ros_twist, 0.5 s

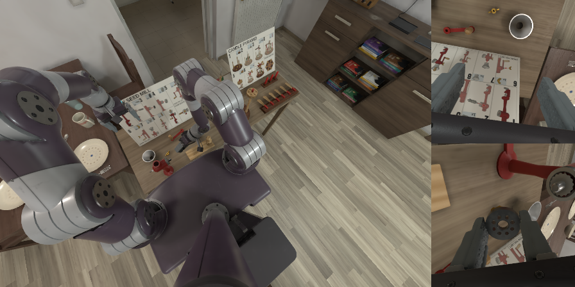R 330 -16 129, 11 69 -71, -18 72 67, 42. L 468 119 359, 0 0 -100, 0 100 0, 94. Base. Camera -11 -31 913, 30 -20 -93, -56 -83 0

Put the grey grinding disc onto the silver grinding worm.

right_twist: {linear: {x: -0.042, y: 0.030, z: 0.058}, angular: {x: 0.90, y: -0.29, z: 0.22}}
right_gripper: {position: 0.032}
left_twist: {linear: {x: 0.000, y: -0.001, z: 0.000}, angular: {x: 0.00, y: 0.00, z: 0.00}}
left_gripper: {position: 0.094}
cmd_vel: {linear: {x: 0.000, y: 0.000}, angular: {z: 0.000}}
